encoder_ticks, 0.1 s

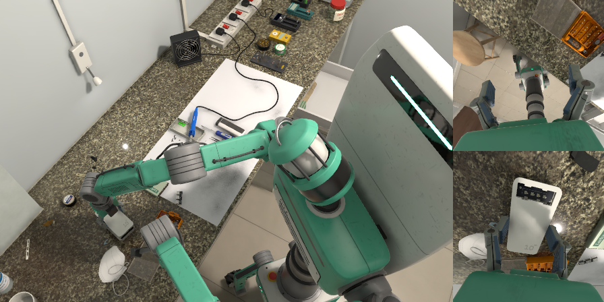R joints 116 -14 -31 69 41 -59 34, 634 -328 275, -1 0 -100, -87 -50 0, 66. L joints 113 2 79 82 114 85 -104, 472 -48 417, 0 0 -100, 0 -100 0, 116. Torso joints 235. Base. Camera 420 352 1522, -17 -54 -83, -94 33 -2
3367,1884,1697,2838,2510,1380,2434,66,3335,2073,2952,2978,3346,3010,867,116,235,0,0,2048

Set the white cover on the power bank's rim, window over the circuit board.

3351,1887,1702,2832,2513,1397,2435,61,3335,2073,2952,2978,3346,3010,867,116,235,0,0,2048
